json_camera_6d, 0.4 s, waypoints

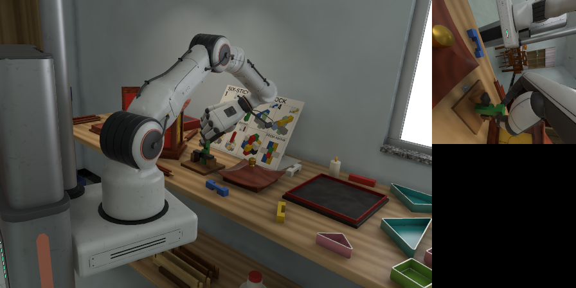R -39 -10 1489, -55 56 62, -65 18 -74, 11, tips 21 43 177, 22 86 178, 9 64 90, -15 61 80, -32 59 73. Base. Camera 585, 5 -94 -33
{"arm": {"position": [-0.039, -0.010, 1.489], "rotation": [0.521, 0.811, -0.266, -0.650, 0.175, -0.740], "gripper": 0.011, "thumb": [0.021, 0.043, 0.177], "index": [0.022, 0.086, 0.178], "middle": [0.009, 0.064, 0.090], "ring": [-0.015, 0.061, 0.080], "little": [-0.032, 0.059, 0.073]}, "base": [0.000, 0.000, 0.000]}

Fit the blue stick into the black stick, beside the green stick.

{"arm": {"position": [-0.035, -0.032, 1.469], "rotation": [0.515, 0.816, -0.264, -0.649, 0.170, -0.741], "gripper": 0.028, "thumb": [0.021, 0.032, 0.177], "index": [0.021, 0.100, 0.179], "middle": [0.009, 0.062, 0.096], "ring": [-0.014, 0.058, 0.088], "little": [-0.030, 0.055, 0.078]}, "base": [0.000, 0.000, 0.000]}
